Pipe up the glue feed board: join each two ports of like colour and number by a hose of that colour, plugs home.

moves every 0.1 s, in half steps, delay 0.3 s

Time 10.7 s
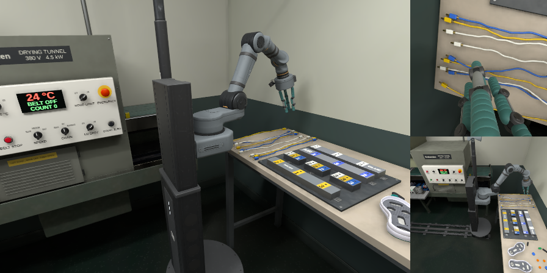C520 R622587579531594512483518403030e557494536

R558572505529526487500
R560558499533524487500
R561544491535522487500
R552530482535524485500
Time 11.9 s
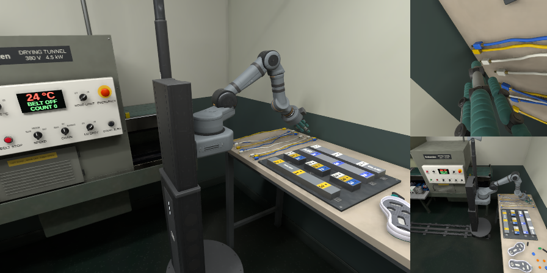C520 R646616573569560540455579458030e576514539

R520544500521508494500
R518532506512506495500
R510520505506504497500
R504510502
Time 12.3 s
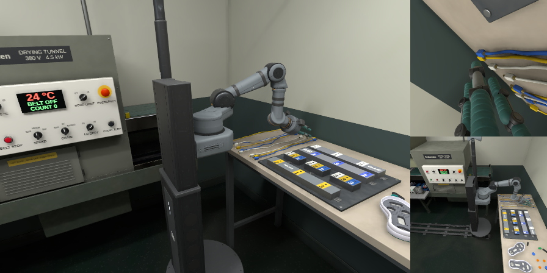C520 R649623570578545543458589482030e583529537

hold
hold
hold
R512504503500502502497
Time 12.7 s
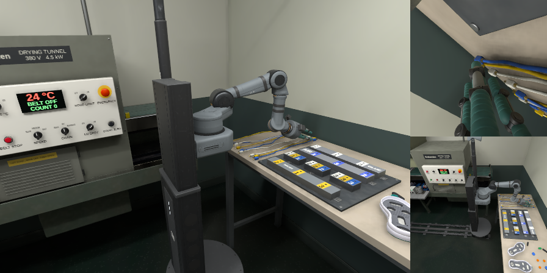C520 R650627571580542543460591487030e586537538

R524510504500506502500
R528512504500506500500
R526512506500504500500
R518516504
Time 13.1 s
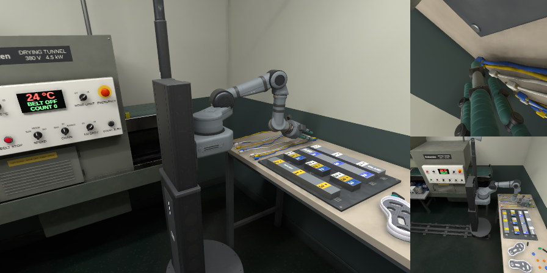C520 R652627571580542542459590488028e586537538

R512520505
R507514511
R509502517498500500497
R515500517
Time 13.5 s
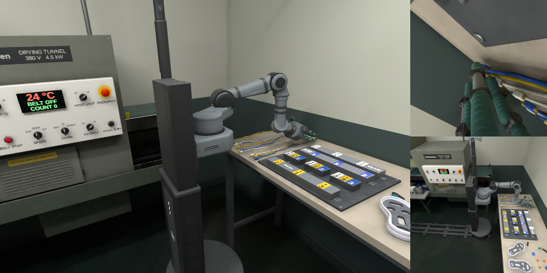C520 R657631572581542540459590489027e587541540

R519500514
R514502505
hold
hold
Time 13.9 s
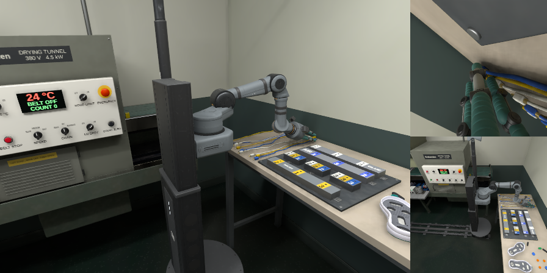C520 R660631576582542540459590488024e587542542

hold
R500504502500500500496
R502506502500500500492
hold
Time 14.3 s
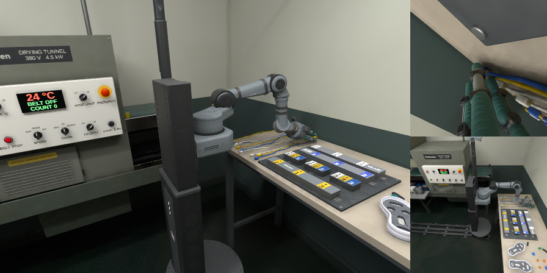C520 R661631576582542540459590488024e588543543

hold
hold
R500502500498500502482
R500492498
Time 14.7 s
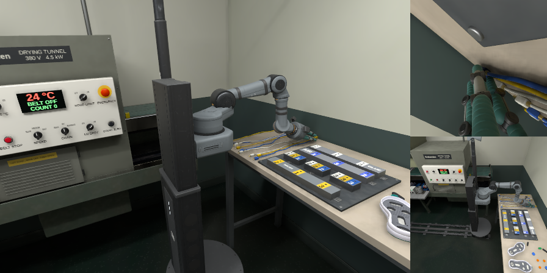C520 R661632576582542540459590489018e588543543

R500480496494500503500
R505456492488498505500
R507436487481496506500
R515430469475494510500
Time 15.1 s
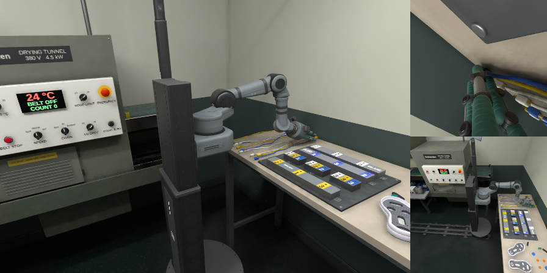C520 R661631576581544539458590487017e588542543

R524432454469494511500
R531442444465492511500
R533450441461490513500
R534462435461488515500
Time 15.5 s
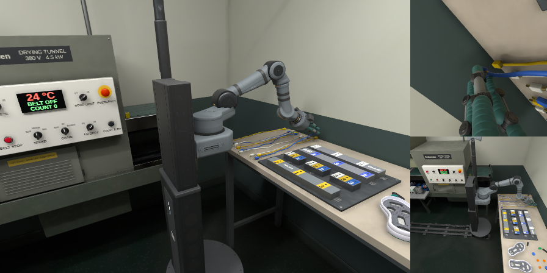C520 R663618571577554534454584472016e584526541

R535470427461488515500
R533482417458488516500
R530494410454488518500
R525510400452488522500
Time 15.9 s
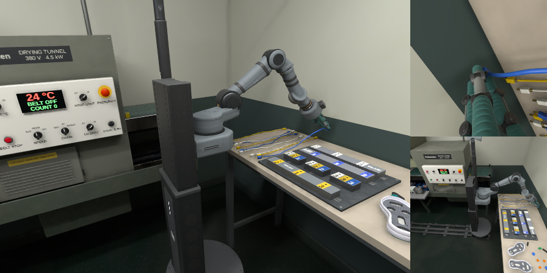C520 R670608558569569522450568446016e581513534

R518520389452488526500
R500518388455490532500
R477508394461492537500
R458494404468492539500
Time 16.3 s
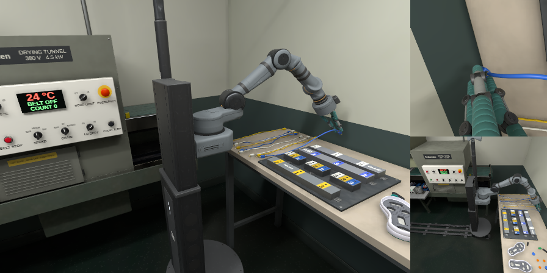C520 R677607538557582502449537423016e585513527

R446486411472492542500
R439482414478494542500
R435484418480494544500
R431490418480494548500
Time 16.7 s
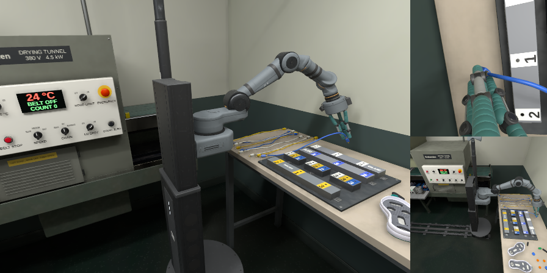C520 R672608516534592482450501413016e592517520

R431502420480494548500
R442522433484496543500
R458538452487496533500
R474540472490496523500
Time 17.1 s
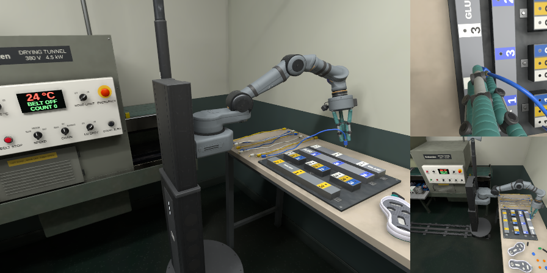C520 R658605498505595468460473413016e597520513

R487530489493496511500
R496516498498498504500
R498504500
hold
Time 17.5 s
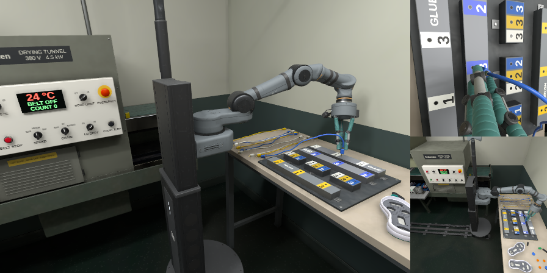C520 R651612488486591460470458415016e604530510

hold
hold
R502514502
R502528500502500498500
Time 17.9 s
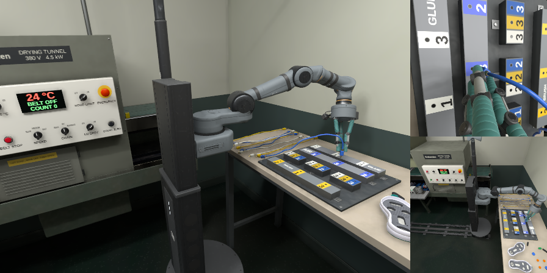C520 R651613488486590459471457415016e604532510

R502528500
R500520500
R500518502
R500520500
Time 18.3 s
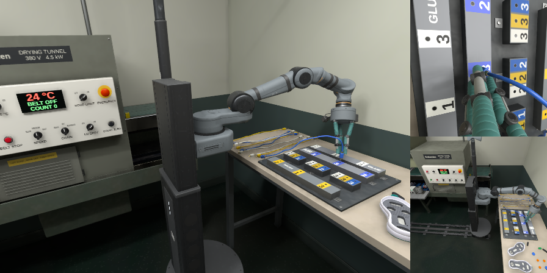C520 R651617488486591460470458414016e605533510

R500514500
hold
hold
hold
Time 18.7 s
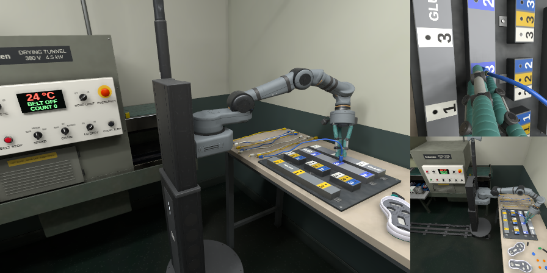C520 R651620488487591460470458415016e605535510

R500520498
R500532498504500500500
R500538498
R500544498
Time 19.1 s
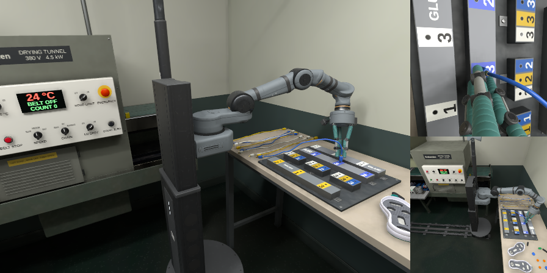C520 R651620488487590459470457415016e605535510

R500546498
hold
hold
hold
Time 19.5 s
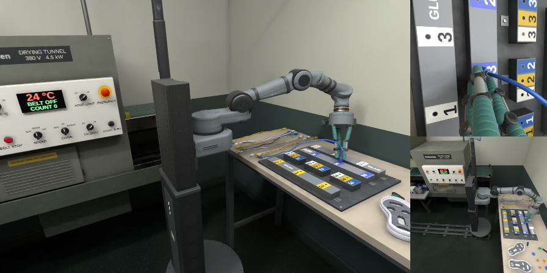C520 R651622488488590458470457415016e606536511

R500518500504500500500
R500502500502500500500
R500498500
R500498500500500500500
hold
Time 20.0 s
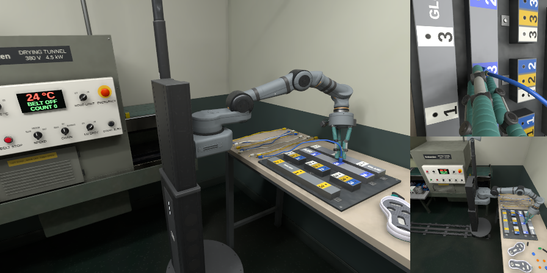C520 R651622488488590458470457415016e605536511

hold
hold
R500498500500500500510
R500498500500500500507
R500498500
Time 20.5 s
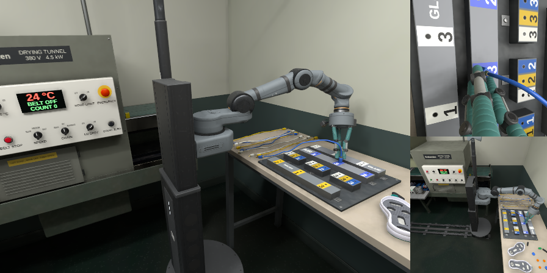C520 R651622488488590459470457415016e605535511

hold
R500498502
R501490506500500502500
R501474514502496504500
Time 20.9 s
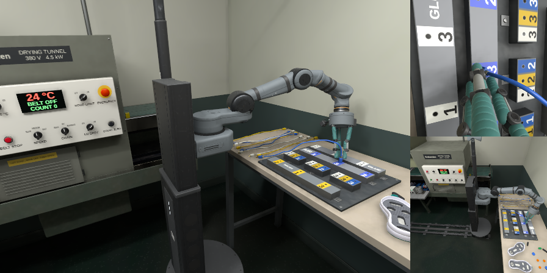C520 R651621488488590459470457415023e605535511

R500458526505490508500
R493448539511480513506
R475454552518468522500
R459472559522458526500
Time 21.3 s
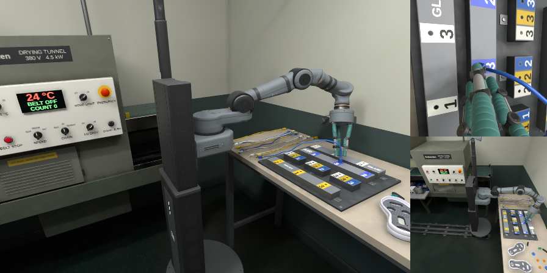C520 R651617491487590459473457414023e605535512

R447500554526452528500
R440518547528448529500
R434524542530450529500
R430516542534454527500
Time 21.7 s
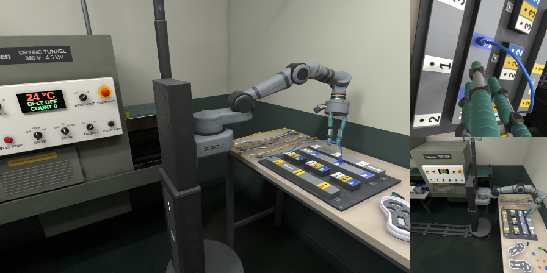C520 R645609502482593468503467405029e602529513

R422504539540460530500
R411490532543464534540
R398482521545466536540
R390480513543466534540
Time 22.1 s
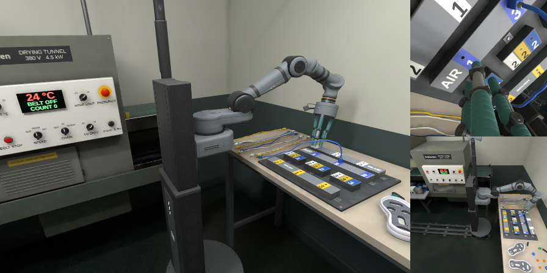C520 R630613511472594481542494409029e598521514

R387486504542464530540
R398494499540466524536
R422506495534472519500
R448514495527478514500
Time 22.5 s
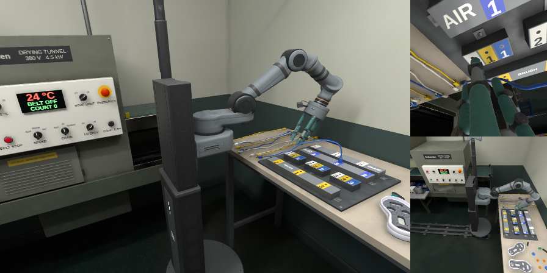C520 R608610515453588499561533428046e595514507

R472518498519484510500
R488516499511492507500
hold
hold
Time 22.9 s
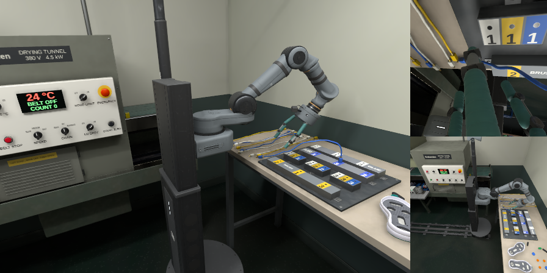C520 R593612514442581509568555451078e593512502

hold
R484506503508506501460
R469514505516510501460
R463518505518512504460
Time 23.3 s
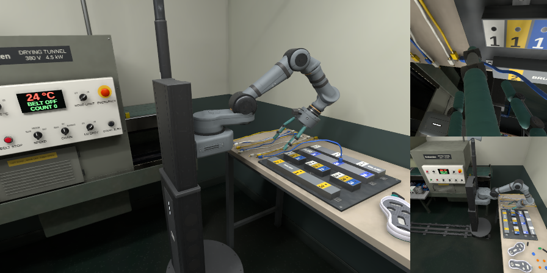C520 R593613514440579510568558455078e595514501

R463520507518514504460
R461524511518512504461
R461524513516512503500
R459528514514510505500
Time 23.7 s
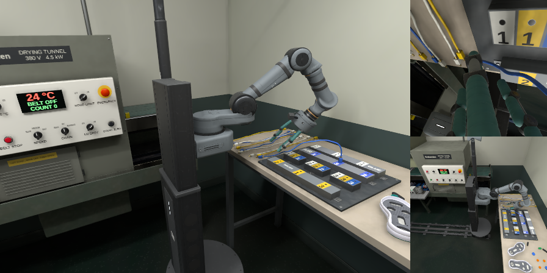C520 R586616515439576522564564456058e595513497

R459532514514510505500
R456536518512508503500
R458538518510506501500
R471536515506504501500
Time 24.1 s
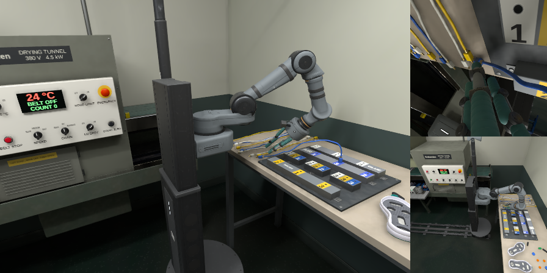C520 R577622518439571536558571459024e597516492

R485530509
R498518504
hold
R500500500
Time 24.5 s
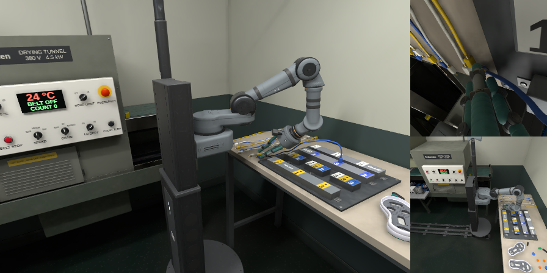C520 R570630521440567543555574461024e601523489

hold
R500500500500500500497
R500498500
R500498500500500500494
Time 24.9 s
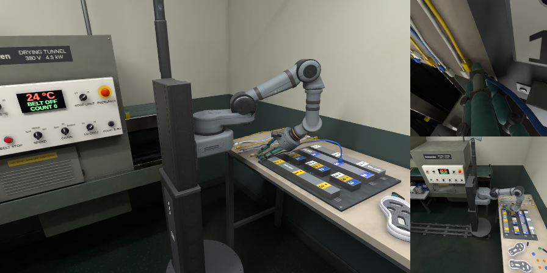C520 R570632521440567543555574461024e602524490

hold
R500498500500500500482
R502488498500500498500
R507476495498500496500
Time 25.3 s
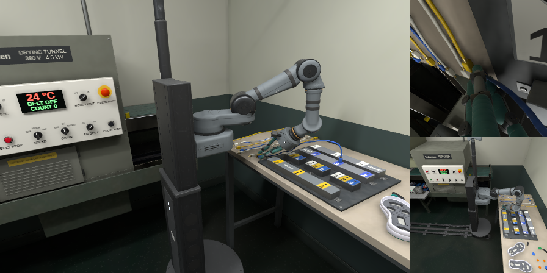C520 R570632521440567543555574461018e602524490

R516456483495500493500
R527438470491498489500
R547436446483498484500
R565448425476498480500
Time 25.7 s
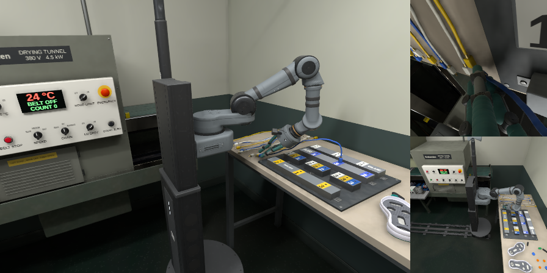C520 R571628520441569542557572460017e600521490

R576470410472498475500
R583490401468500473500
R585500397467500469500
R585502395467498463500
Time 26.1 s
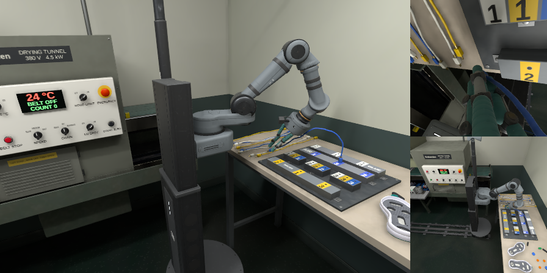C520 R582616508452582531566557452016e588506488

R586498393470494455500
R586490393472490451500
R583482397474486448500
R583476399477482446500
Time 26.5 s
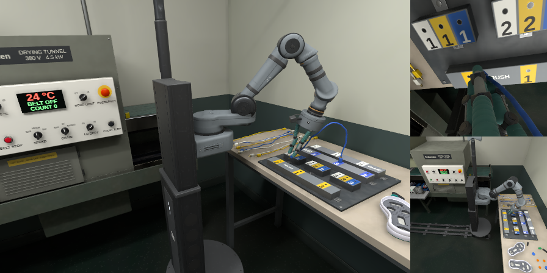C520 R600615486474596511577528443016e582500484

R585466401480480450500
R585462405485480461500
R586470411487478469500
R581484421488480475500
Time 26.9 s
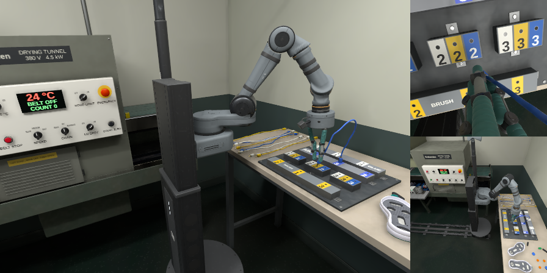C520 R618611465511599494586487451016e572495480

R561512445490486481500
R539534467491490485500
R519536486493496489500
R507526495497498494500
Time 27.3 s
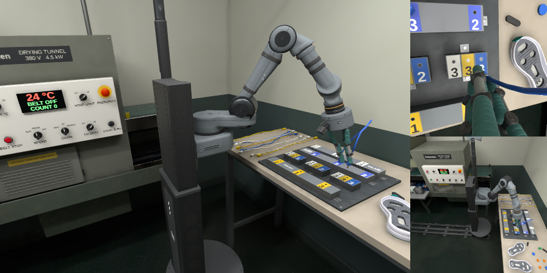C520 R635606447533594489587465466016e570495471

hold
R498506502
hold
hold
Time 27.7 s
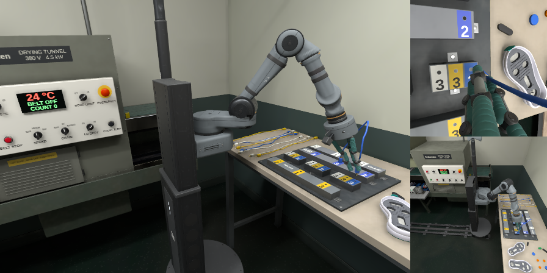C520 R639612444539591487586458470016e575498466

R500500500
R500506500502500502500
R502518500504500504500
R504526500504500504500
R504522500
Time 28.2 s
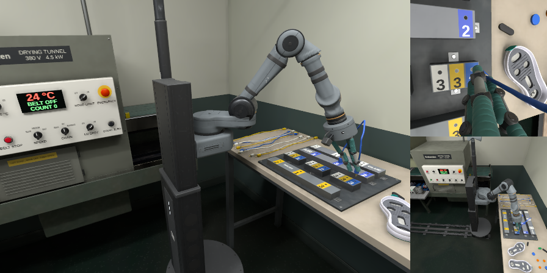C520 R639613444539591487586458470016e576499466

R500518500
R498518502
R500518500
hold
